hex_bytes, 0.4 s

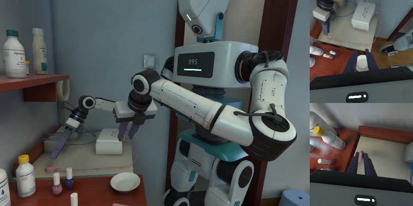R -404 374 672, -39 82 -42, -33 31 89, 19. L -96 246 603, -29 82 50, 86 0 51, 30. Base. Camera 436, 1 19 98, 100 -5 0

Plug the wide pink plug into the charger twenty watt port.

7AE86293780C8067F5DA2800800800800800800C3F800800800
